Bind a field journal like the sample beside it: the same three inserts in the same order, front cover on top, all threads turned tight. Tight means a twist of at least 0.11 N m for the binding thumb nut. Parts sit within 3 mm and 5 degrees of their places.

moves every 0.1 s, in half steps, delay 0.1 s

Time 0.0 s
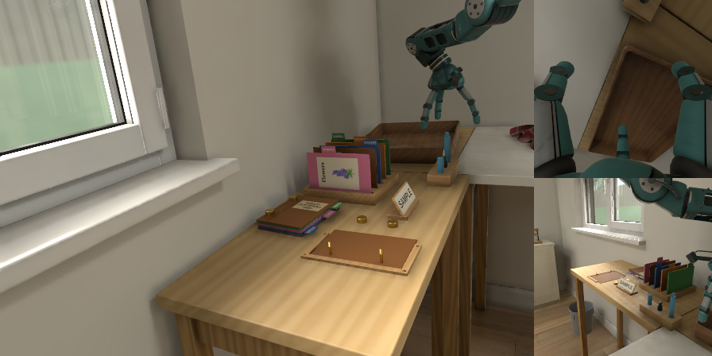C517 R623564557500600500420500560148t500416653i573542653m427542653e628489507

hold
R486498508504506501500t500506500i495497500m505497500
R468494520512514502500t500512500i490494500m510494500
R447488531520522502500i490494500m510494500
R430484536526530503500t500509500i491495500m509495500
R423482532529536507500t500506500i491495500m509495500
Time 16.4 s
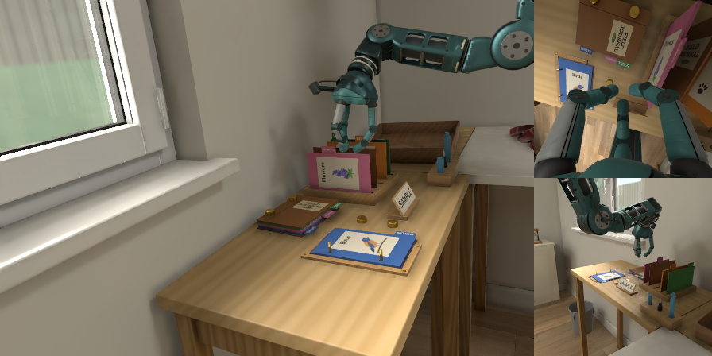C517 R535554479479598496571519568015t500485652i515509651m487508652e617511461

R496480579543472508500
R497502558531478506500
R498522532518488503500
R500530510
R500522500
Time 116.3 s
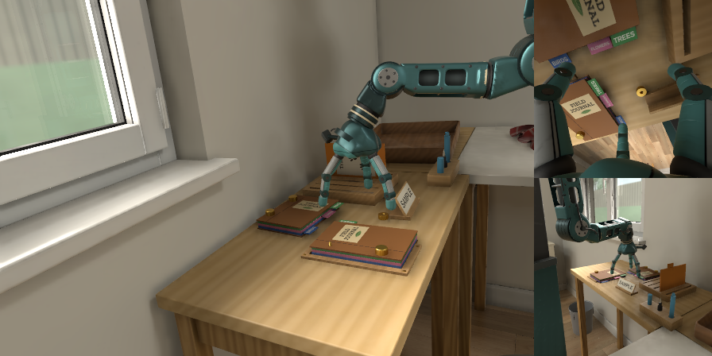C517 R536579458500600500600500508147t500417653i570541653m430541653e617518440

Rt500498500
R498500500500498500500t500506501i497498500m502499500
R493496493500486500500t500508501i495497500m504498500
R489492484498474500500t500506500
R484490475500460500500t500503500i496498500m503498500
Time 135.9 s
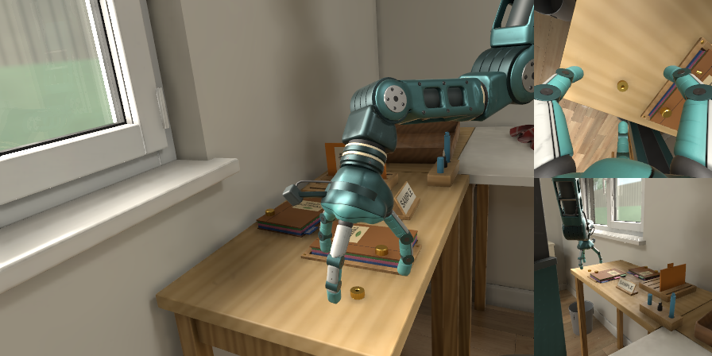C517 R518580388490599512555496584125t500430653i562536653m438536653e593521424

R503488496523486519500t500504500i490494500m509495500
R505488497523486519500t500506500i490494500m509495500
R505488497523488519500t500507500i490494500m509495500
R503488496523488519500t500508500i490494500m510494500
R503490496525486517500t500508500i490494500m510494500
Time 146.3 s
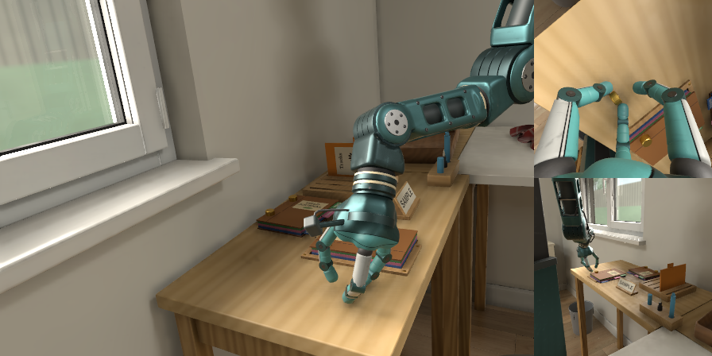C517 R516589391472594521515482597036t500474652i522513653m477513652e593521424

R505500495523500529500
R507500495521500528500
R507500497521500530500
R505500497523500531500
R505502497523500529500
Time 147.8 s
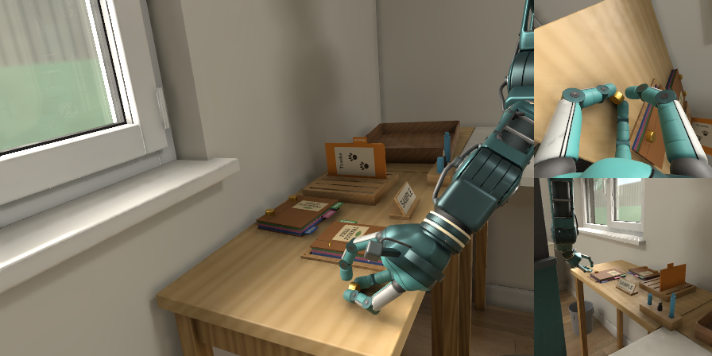C517 R518589390435558550530459586015t500480651i509505647m485509650e605524419

Rt500514494i494497497
Rt500513495i498499500m515491492
R498500502499500496500t500508497i503502503m509494496
R497498504490500486500t500507498i504502503m508495497
R495496503480500476500t500506497i504502502m507495497
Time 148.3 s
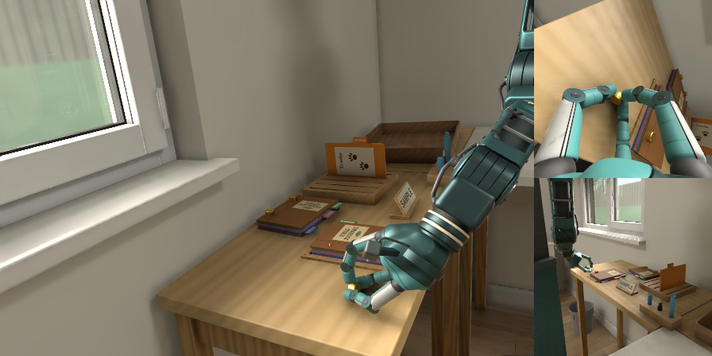C517 R517589390436560549529459587013t500480651i506504647m485509651e604524419

R495496505477500471500t500506498m506495497
R493496505477500469500t500505498m505496498
R493498503477500469500m505496497
R493498503477500471500t500505498i501501501m505496498
R495500503477500471500m505496497
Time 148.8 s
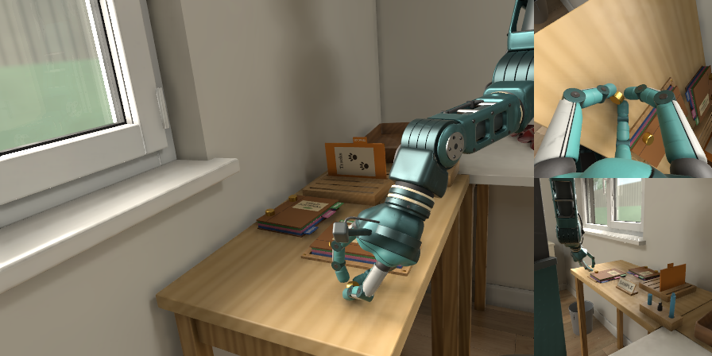C517 R517589391456583534520472594016t500480652i509505649m484509651e601524422

R493500503477500469500m504496497
R495502503479500470500t500504498m504496497
R495502503479500470500m504496498
R495504505477500471500t500505498m505496498
R495504505477500471500t500506498i499499499m506495497
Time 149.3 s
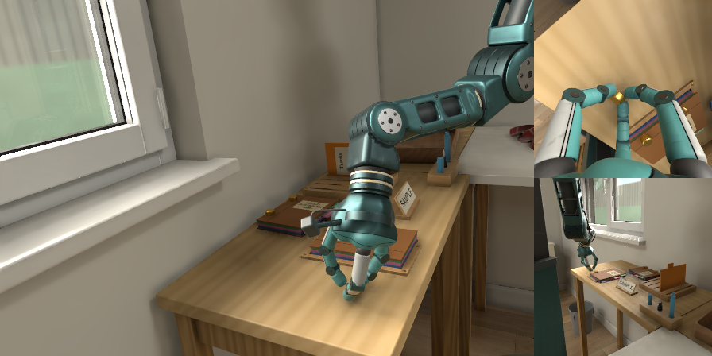C517 R516589391480597516514487598017t500479652i510506649m484509651e591521424

R495506503477500469500i498499498m507494496
R495506503480500474500t500504498i499499499m505496498
R498502502488500486500t500501500i500500501m501499500
R500500500497500495500t500499500i502501501m499500500
Rt500498500i503502501m499501500
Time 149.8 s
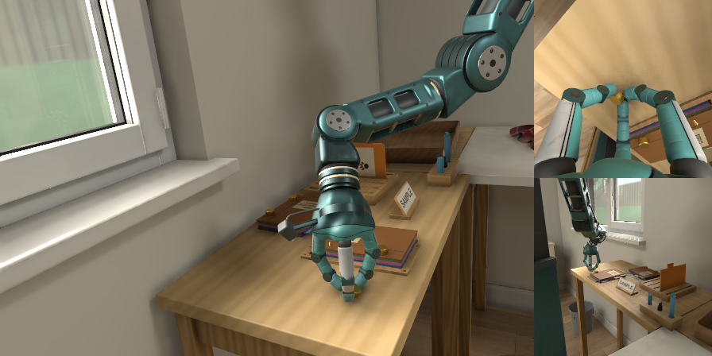C517 R515591391500600500512500599017t500479652i509505649m484509651e579515425

Rt500498500m498501500
Rt500497500i503502501m498501500
Rt500494500i509505501m494503500
Ri511506502m494503501
Ri510506502m495503501
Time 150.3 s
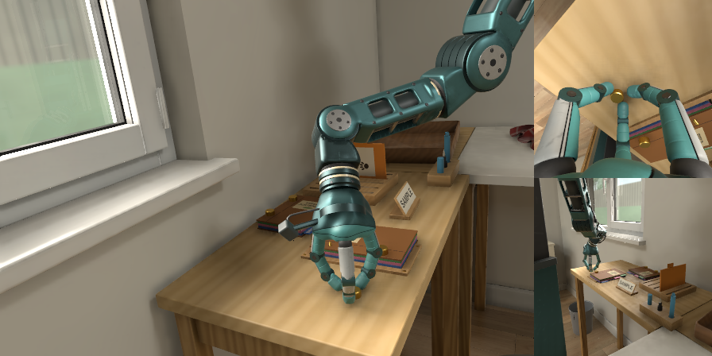C517 R515591391500600500512500599029t500474652i516509650m480512651e579515425

Rm497502501
Ri504502501
R500494500
R500486500
R500476500
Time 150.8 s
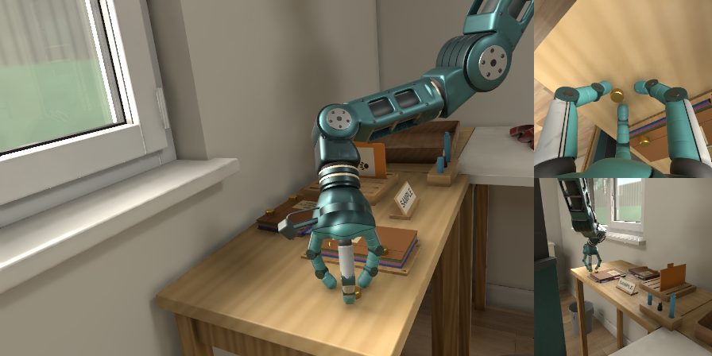C517 R515590391500600500512500599040t500471652i524514652m476514652e579515425

R500466502
R500454502
R500446500
R500442500
R500446500
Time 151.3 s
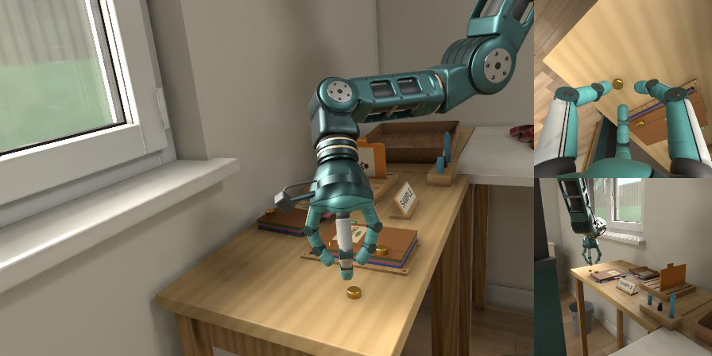C517 R515578391500600500512500599040t500471652i525514652m476514652e581516426

R500458500
R500474500
hold
hold
R500500500
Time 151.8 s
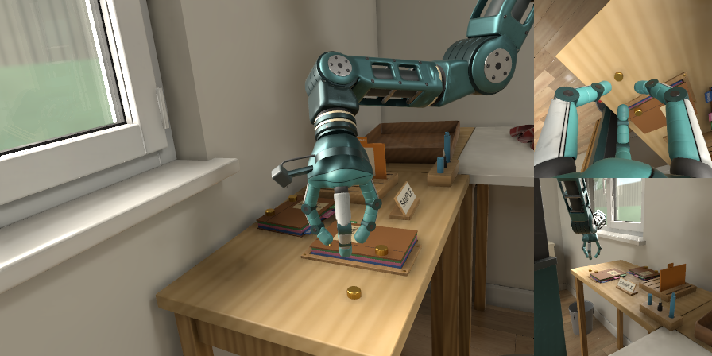C517 R516571391500600500512500599040t500471652i525514652m476514652e581516426

hold
Rt500499501i501501501m498501501
Rt500489504i510506504m490506503
Rt500472505i526515505m474515504
Rt500456502i536521502m461523501
Rt500457497i539522497m463521498
Rt500473496m474515495
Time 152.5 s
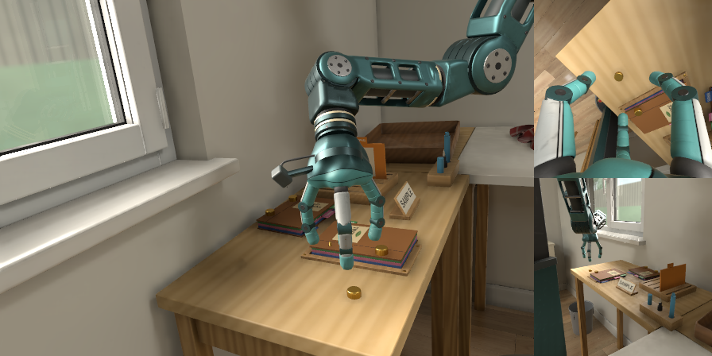C517 R515571391500600500512500599107t500437657i552530657m446531657e581516426

Rt500485496
Rt500493498
Ri502501499
hold
Rt500501500
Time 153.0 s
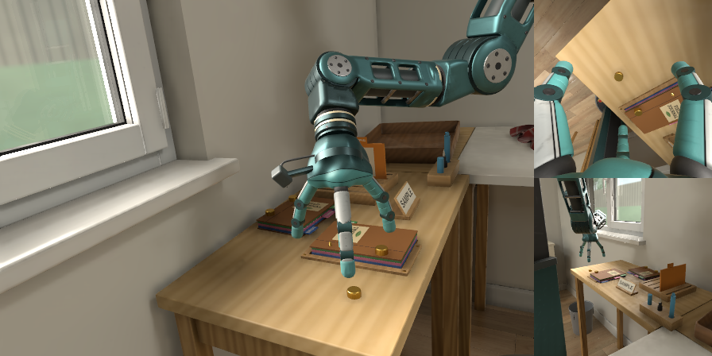C517 R515571391500600500512500599148t500414652i573542653m428542652e581516426

R502504498500496500500t500510500i495497499m505497500
R505512497500488500500t500514500i490495500m510494500
R507518495500480500500t500512500i490494500m511494500
R507522495500476500500t500509500i490494500m510494500
R507528495500478500500t500506500i490494500m510494500
